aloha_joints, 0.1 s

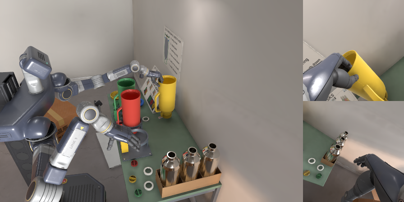R joints 72 99 -42 99 89 -103 29, 433 -324 1120, 0 0 -100, 100 0 0, 96, tips 15 -12 123, 21 106 124, 4 106 125, -13 107 122, -28 104 102. L joints 45 79 -54 58 60 -54 -1, 730 374 988, 36 -1 -93, -93 5 -36, 0, tips 17 -42 123, 17 -56 125, 4 -49 123, -13 -49 122, -27 -53 109. Torso joints 471. Base. Camera 441 -943 1779, 14 81 -57, 99 -16 2
[0.787, 1.372, -0.950, 1.005, 1.039, -0.942, -0.011, 0.00, 0.017, -0.042, 0.123, 0.017, -0.056, 0.125, 0.004, -0.049, 0.123, -0.013, -0.049, 0.122, -0.027, -0.053, 0.109, 1.256, 1.736, -0.740, 1.732, 1.554, -1.797, 0.503, 1.00, 0.015, -0.012, 0.123, 0.021, 0.106, 0.124, 0.004, 0.106, 0.125, -0.013, 0.107, 0.122, -0.028, 0.104, 0.102, 0.471, 0.000, 0.000, 0.000]

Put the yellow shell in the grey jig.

[0.795, 1.387, -0.942, 1.152, 1.006, -1.026, 0.101, 0.00, 0.018, -0.077, 0.103, 0.019, -0.031, 0.113, 0.005, -0.042, 0.119, -0.013, -0.049, 0.122, -0.027, -0.051, 0.108, 1.257, 1.736, -0.740, 1.732, 1.554, -1.796, 0.503, 1.00, 0.015, -0.012, 0.123, 0.021, 0.106, 0.124, 0.004, 0.106, 0.125, -0.013, 0.107, 0.122, -0.028, 0.104, 0.102, 0.471, 0.000, 0.000, 0.000]
